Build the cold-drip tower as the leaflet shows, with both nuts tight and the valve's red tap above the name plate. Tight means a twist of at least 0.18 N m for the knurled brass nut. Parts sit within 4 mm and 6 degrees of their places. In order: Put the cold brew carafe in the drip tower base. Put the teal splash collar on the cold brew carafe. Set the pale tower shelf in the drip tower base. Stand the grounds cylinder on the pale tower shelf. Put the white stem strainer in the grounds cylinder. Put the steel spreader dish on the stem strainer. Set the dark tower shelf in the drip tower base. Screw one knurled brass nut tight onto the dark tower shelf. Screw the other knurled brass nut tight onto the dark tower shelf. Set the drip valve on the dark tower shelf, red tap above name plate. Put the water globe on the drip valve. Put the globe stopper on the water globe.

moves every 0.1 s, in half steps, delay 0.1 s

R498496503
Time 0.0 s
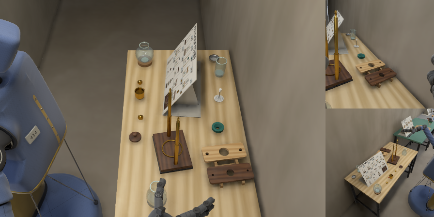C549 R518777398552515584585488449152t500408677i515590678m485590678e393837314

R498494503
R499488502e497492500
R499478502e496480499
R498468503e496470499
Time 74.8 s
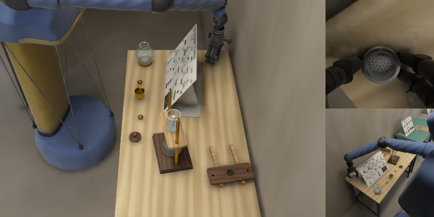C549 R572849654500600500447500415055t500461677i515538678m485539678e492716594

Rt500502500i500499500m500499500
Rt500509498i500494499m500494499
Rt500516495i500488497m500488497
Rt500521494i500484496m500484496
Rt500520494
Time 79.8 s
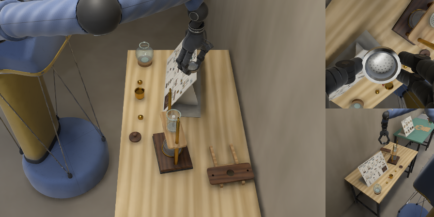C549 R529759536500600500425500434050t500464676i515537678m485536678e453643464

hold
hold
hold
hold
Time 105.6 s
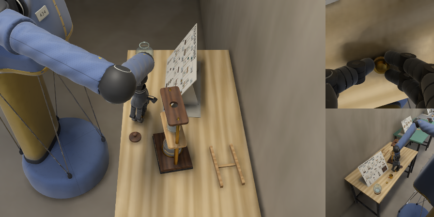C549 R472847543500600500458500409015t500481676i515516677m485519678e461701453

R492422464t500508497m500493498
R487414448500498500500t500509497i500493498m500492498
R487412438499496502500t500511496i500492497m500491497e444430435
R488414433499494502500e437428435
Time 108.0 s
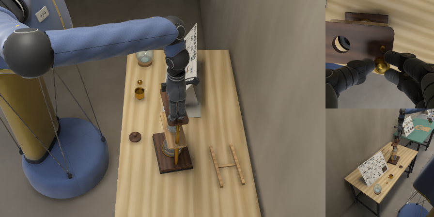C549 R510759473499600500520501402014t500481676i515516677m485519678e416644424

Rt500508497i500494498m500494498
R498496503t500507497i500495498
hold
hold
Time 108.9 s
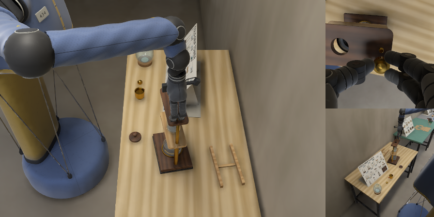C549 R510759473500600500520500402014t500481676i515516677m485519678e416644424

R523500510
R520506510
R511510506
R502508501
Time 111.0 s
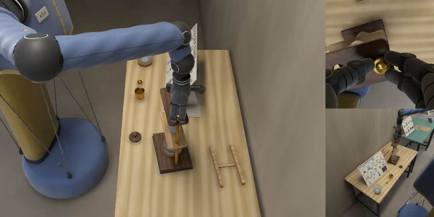C549 R514764474500600500481500402014t500481676i515516677m485519678e420649425

R500498500499594502500
R499498502498594499500
R499496502498594499500e502522491
R499496502500594500500
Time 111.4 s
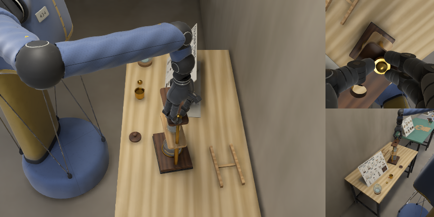C549 R515764474500600500416500445013t500482676i515516677m485519678e421654423

R499496502499594502500e504518495
R499496502499594502500
R499496502500594500500
R496496502500594500500e500520493
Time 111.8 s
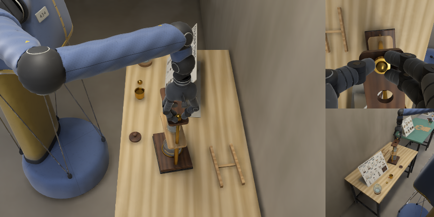C549 R515764473500600500400500505013t500482676i515516677m485519678e421657422

R496496502500594500500
R498496503499590502500
R498496503499588502500e506510499
R498496506500586500500e501484506
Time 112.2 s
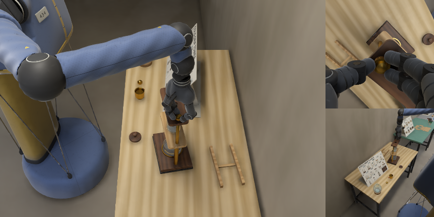C549 R514764473500600500427500569013t500482676i515516677m485519678e421661420

R496496505500586500500
R496496505500588500500e503508500
R499496504500590500500
R498496506500592500500e503508500
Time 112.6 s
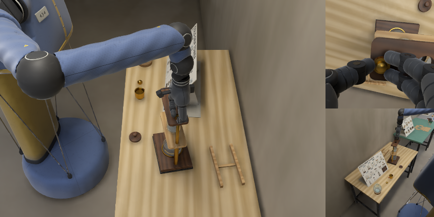C549 R514764473500600500495500600013t500481676i515516677m485518678e420660420

R498496506500590500500e502488507
R498496506500586500500e504492505
R500496507500588500500
R501496506500592500500e504520495
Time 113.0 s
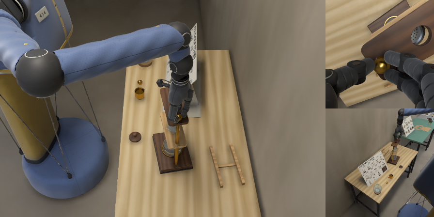C549 R513764473500600499552500585013t500481676i515516677m485518678e420658421

R499496504500592500500e502514497
R501496506500590500500e502492504
R501496506500588500500e501486506
R501496506500588500500
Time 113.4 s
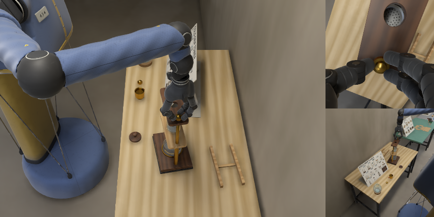C549 R513764474500600500595500532013t500480676i515515677m485517677e421659421

R501496506500592500500e501516496
R502496504500594500500
R502496504500594500500e504518495
R502496504500568500500
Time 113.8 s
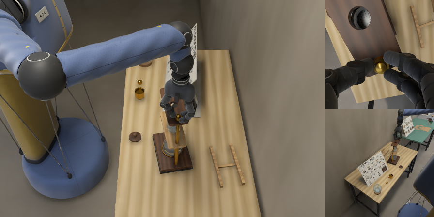C549 R514764474499600500589500455013t500480676i515515677m485517677e421661420

R500496503498530499500
hold
hold
Rt500508497i500496499m500495498
Rt500502499i500499499m500498499e499494502
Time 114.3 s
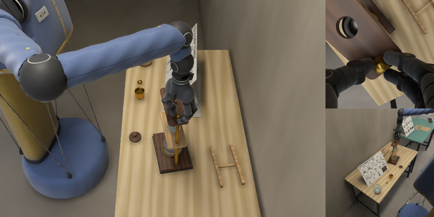C549 R514764474500600500582500443013t500481676i515515677m485517677e421662420

Rt500499500i500501500m500501500e498488503
Rt500498500i500502500m500502500
Rt500497500i500504500m500504500
R498496503t500496500i500505500m500504500
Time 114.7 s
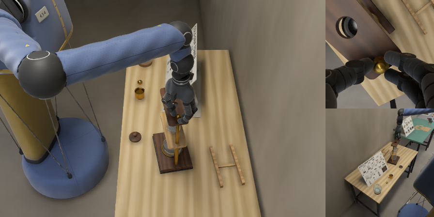C549 R514764474500600500582500443017t500478676i515516677m485519678e421660421

Ri500504500m500504500
Ri500504500
R498498503500492500500i500504500e499494502
R498496503500458500500m500501500e498480506
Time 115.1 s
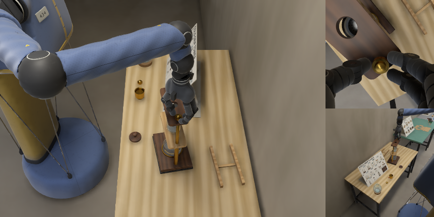C549 R514764474500600499582500443025t500475676i515521677m485523678e421659421

R496494502500424500500
R496496502501410498500e496482505
R497496500501408498500
R497494500500406500500
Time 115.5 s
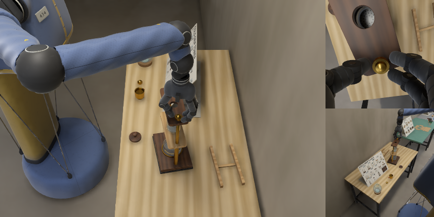C549 R513764474500600500599500488027t500474676i515524677m485524678e420655422

R497498500500406500500i500500501e502488507
R499498502500406500500
R499496502500406500500e501484508
R499496502500406500500
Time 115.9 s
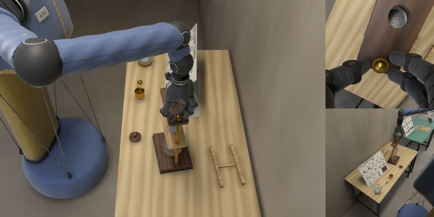C549 R513764474500600500582500557027t500474676i515524678m485524678e420651423

R499496502501406498500e501486508
R499496502501406498500
R500496500500408500500
R502496501500412500500
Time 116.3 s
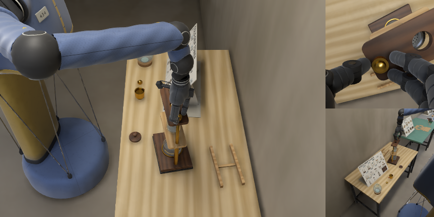C549 R513764473500600500515500599027t500474676i515524678m485524678e420646426

R500498503501414498500
R500498503500410497500
R500496503498406499500
R499496504500406500500e506482515
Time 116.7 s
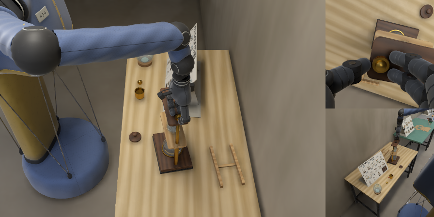C549 R514764473500600500449500586027t500474676i515524678m485524678e420643427

R499496504500408500500
R499496504501406498500
R499498504501404498500e503482512
R499496504501402498500
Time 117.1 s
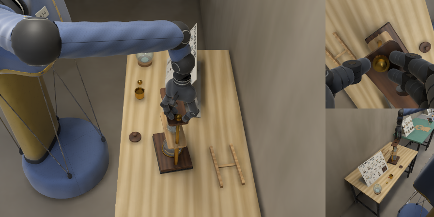C549 R514764473500600500408500539027t500474676i515524678m485524678e420640430

R499494504500402500500e506476519
R499498504500402500500
R499496504501402498500e503476520
R496496505501402498500
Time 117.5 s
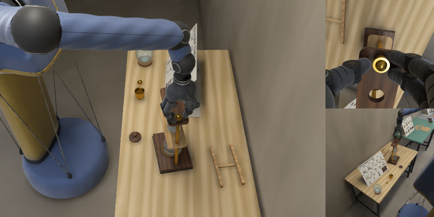C549 R515764474499600500410499457027t500474676i515524678m485524678e421632435

R496496505500402497500
R498496503501402498500e504476521
R496498502500402500500
R496498505501404498500
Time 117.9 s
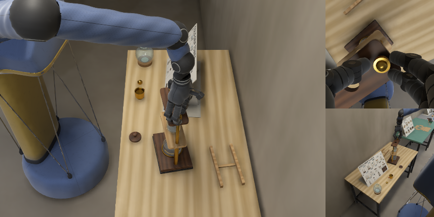C549 R514764474500600500456500410027t500474676i515524678m485524678e421627439

R496500505501406498500t500505500i500494499m500496500
R496500502501406498500i500494499e504496508
R496498502500414500500i500495500e503504500
R498496503500446500500t500504500i500496500m500500501
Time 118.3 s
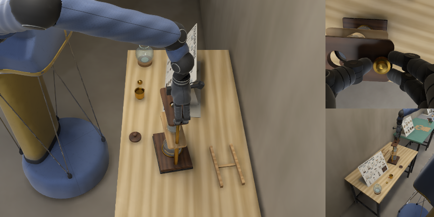C549 R514764474500600500535500406020t500478676i515520678m485521678e421623442

R500496503500488500500t500501500i500501500e503516490
R500496503500540500500t500505499i500497499m500496499e501556456
R499498502500580500500t500508497i500494498m500492497e501570446
R497500500499596502500t500509496i500493497
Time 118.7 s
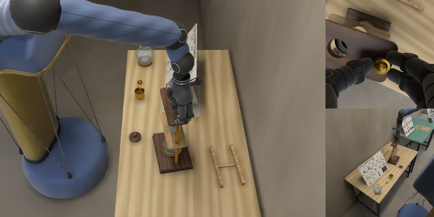C549 R514764474500600500537500407019t500480677i515519678m485522679e420627438

R500498503497600500500t500509496i500494498m500493498
R500498503497600500500t500511496i500494498m500494498
R500496503500598500500t500510496e505530484
R499496502500598500500t500511496i500492498m500492498
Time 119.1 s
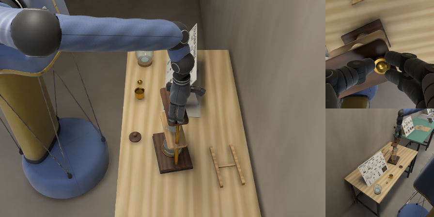C549 R514764474500600500455500411014t500482676i515517677m485519677e420638431

R497498500499598502500i500492497
R499496502499598502500e504528488
R499496502500596500500
R496498502500594500500
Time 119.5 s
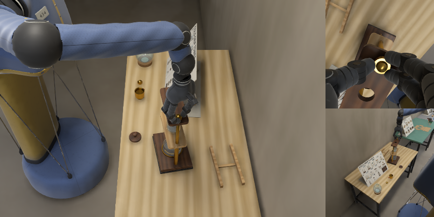C549 R515764474500600500410500457013t500482676i515517677m485519678e420642429

R496498502499594502500e506526489
R496498502499594502500
R496496505499594502500e504524491
R496496505499594502500
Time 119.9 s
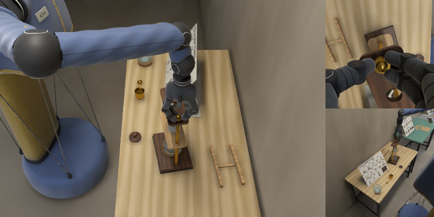C549 R514764473500600500407500536013t500482676i515516677m485518678e420648425

R496498505499594502500e503522492
R496496505500594500500
R496496505500594500500
R496498505499594502500e505520494
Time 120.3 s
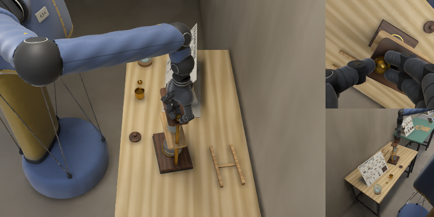C549 R514764473500600500447500585013t500482676i515516677m485518678e420651423

R498496506499594502500
R497496508500594500500
R498498506500594500500e500520493
R498496506500592500500
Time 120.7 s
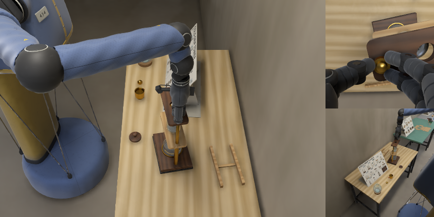C549 R513764473500600500516500599013t500481676i515516677m485518678e420656421

R500496507500594500500
R500498507500594500500e504518495
R500496507500594500500
R500496507500594500500
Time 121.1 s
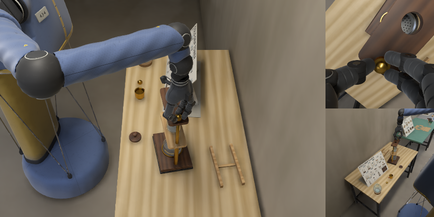C549 R513764473500600500577500563013t500481676i515516677m485518678e420659420

R500496507500592500500e503500502
R501496506500588500500e501480508
R501496506500588500500
R501496506500590500500e504514498
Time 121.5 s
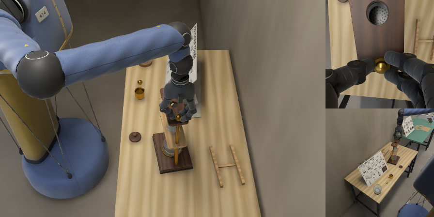C549 R513764474500600500600500498013t500481676i515516677m485518678e420658421

R501496506500586500500
R501496506500554500500
hold
hold
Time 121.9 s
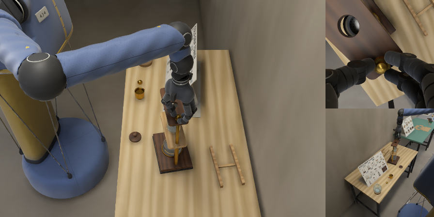C549 R513764474500600500582500443013t500481676i515516677m485518678e421661420

hold
Rt500506498i500496499m500497499e502498501
Rt500499500i500499500m500499500e499486504
Rt500498500i500502500m500502500
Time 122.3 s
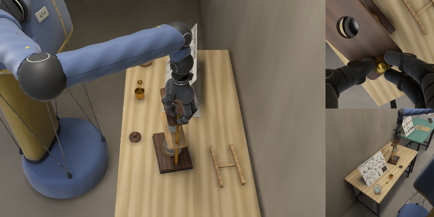C549 R513764474500600500582500443014t500481676i515516677m485518678e421660420

Rt500497500i500503500m500503500
Rt500497500i500504500m500504500
Rt500497500i500504500m500504500
hold
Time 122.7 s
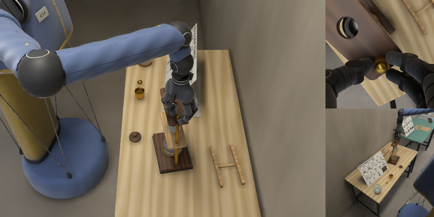C549 R514764474500600500582500443020t500478676i515519677m485521678e421659421

Rt500498500i500502500
Ri500502500
Rt500498500i500502500
R499496502500480500500e501486506
R497494500500444500500i500502501e498474509
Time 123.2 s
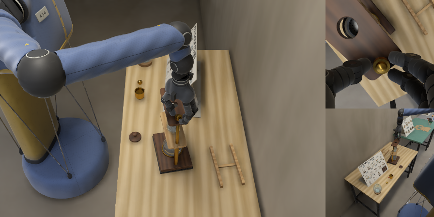C549 R514764474500600500584500445026t500475676i515523677m485524678e421659421

R496494502500418500500
R496496502501408498500e498484506
R497496500501406498500
R498496499500406500500
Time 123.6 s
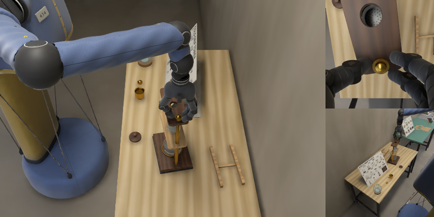C549 R513764474500600500599500513028t500474676i515525678m485524678e420652423

R500498500500406500500e502488507
R499498502500406500500
R498496503500406497500e500484507
R499496502501408498500
